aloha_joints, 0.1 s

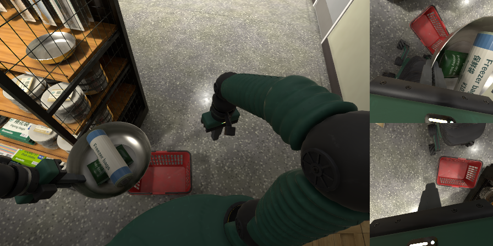R joints 11 0 3 128 0 51 -8, 359 -239 847, 0 0 -100, 0 100 0, 0. L joints 13 -4 -13 132 26 57 -21, 350 232 874, 14 -35 -92, 31 -87 38, 3. Torso joints 466. Base. Head -20 57. Camera 97 -23 1439, 51 -19 -84, -34 -94 0
[0.233, -0.069, -0.225, 2.297, 0.452, 0.989, -0.375, 0.02, 0.197, 0.008, 0.060, 2.241, -0.005, 0.894, -0.138, 0.00, 0.466, 0.000, 0.000, 0.000, -0.350, 1.001]

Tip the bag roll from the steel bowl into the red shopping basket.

[0.243, -0.066, -0.229, 2.298, 0.471, 0.998, -0.399, 0.00, 0.149, 0.010, 0.012, 2.243, -0.004, 0.890, -0.139, 0.00, 0.440, 0.000, 0.000, 0.000, -0.350, 1.001]
